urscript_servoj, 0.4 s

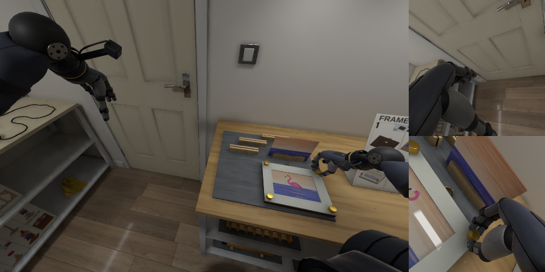R joints -49 59 48 100 77 -53 -13, 363 -598 45, -1 0 -100, 100 -6 -1, 13, tips 15 32 124, 24 60 125, 5 59 125, -10 41 57, -22 41 51. L joints 92 32 -63 93 61 -97 52, 610 142 341, 0 0 -100, -100 0 0, 96, tips 15 12 123, 21 -106 124, 4 -106 125, -13 -107 122, -28 -104 102. Torso joints 667. Base. Camera 131 -24 586, 72 -21 -66, -28 -96 0
servoj([-0.8504, 1.0337, 0.8415, 1.7376, 1.3514, -0.9214, -0.2230]) # right
rq_move(221) # right
set_thumb([0.015, 0.032, 0.124]) # right
set_index([0.024, 0.060, 0.125]) # right
set_middle([0.005, 0.059, 0.125]) # right
set_ring([-0.010, 0.041, 0.057]) # right
set_little([-0.022, 0.041, 0.051]) # right
servoj([1.6111, 0.5642, -1.0957, 1.6146, 1.0692, -1.6994, 0.8993]) # left
rq_move(0) # left
set_thumb([0.015, 0.012, 0.123]) # left
set_index([0.021, -0.106, 0.124]) # left
set_middle([0.004, -0.106, 0.125]) # left
set_ring([-0.013, -0.107, 0.122]) # left
set_little([-0.028, -0.104, 0.102]) # left
set_torso([0.667])
set_base([0.000, 0.000, 0.0000])

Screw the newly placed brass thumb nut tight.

servoj([-0.7451, 1.0024, 0.7200, 1.9384, 0.7013, -1.1530, 0.8213]) # right
rq_move(254) # right
set_thumb([0.017, 0.046, 0.120]) # right
set_index([0.022, 0.053, 0.123]) # right
set_middle([0.006, 0.054, 0.123]) # right
set_ring([-0.011, 0.042, 0.057]) # right
set_little([-0.021, 0.041, 0.052]) # right
servoj([1.6108, 0.5649, -1.0954, 1.6155, 1.0690, -1.6989, 0.8993]) # left
set_base([0.000, 0.000, -0.0005])
